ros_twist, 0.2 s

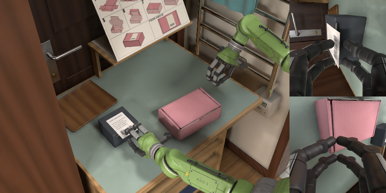R 619 -134 134, 9 58 -81, 12 80 59, 0, tips 18 -10 145, 18 5 145, -18 5 145, -18 -8 145. L 673 262 79, 95 -7 -31, -31 3 -95, 14, tips 18 17 146, 18 -14 145, -18 -14 145, -18 15 145. Base. Camera -29 774 1140, 54 -45 -71, -67 -74 -4

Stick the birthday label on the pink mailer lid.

right_twist: {linear: {x: -0.002, y: 0.000, z: 0.001}, angular: {x: 0.00, y: 0.00, z: 0.00}}
right_gripper: {position: 0.000}
right_thumb: {thumb_x: 0.000, thumb_y: 0.088, thumb_z: -0.053}
right_index: {index_x: 0.000, index_y: -0.118, index_z: -0.085}
right_middle: {middle_x: 0.000, middle_y: -0.117, middle_z: -0.087}
right_ring: {ring_x: 0.000, ring_y: 0.114, ring_z: -0.082}
left_twist: {linear: {x: 0.038, y: -0.003, z: 0.002}, angular: {x: 0.00, y: 0.00, z: 0.00}}
left_gripper: {position: 0.011}
left_thumb: {thumb_x: 0.000, thumb_y: -0.005, thumb_z: 0.004}
left_index: {index_x: 0.000, index_y: 0.001, index_z: 0.004}
left_middle: {middle_x: 0.000, middle_y: -0.005, middle_z: 0.007}
left_ring: {ring_x: 0.000, ring_y: 0.008, ring_z: 0.008}
cmd_vel: {linear: {x: 0.000, y: 0.000}, angular: {z: 0.00}}
